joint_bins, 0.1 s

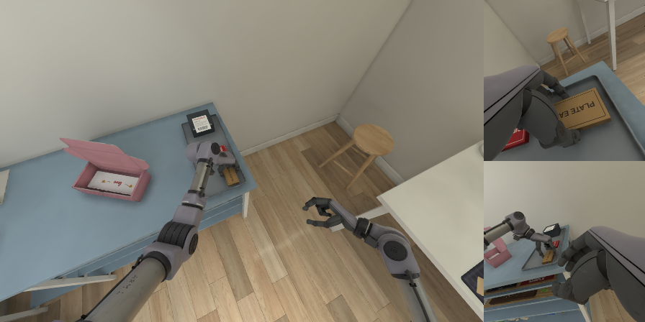R joints -12 40 120 93 -52 7, 401 -197 171, -15 83 -53, 96 26 13, 28, tips 15 26 124, 22 68 125, 5 68 125, -11 40 66, -27 38 59. L joints 34 -5 60 29 -78 -49, 594 118 21, -15 -9 -98, -61 79 2, 32, tips 15 -13 124, 23 -77 126, 5 -44 68, -11 -40 60, -27 -38 55. Torso joints 578. Base. Camera 226 9 794, 49 7 -87, 14 -99 0

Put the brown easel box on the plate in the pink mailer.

128 128 128 128 128 128 72 128 128 128 128 128 128 128 128 128 128 128 128 128 128 128 128 128 130 128 127 129 47 128 128 128 128 128 128 128 128 127 128 128 128 128 128 127 128 128 128 128
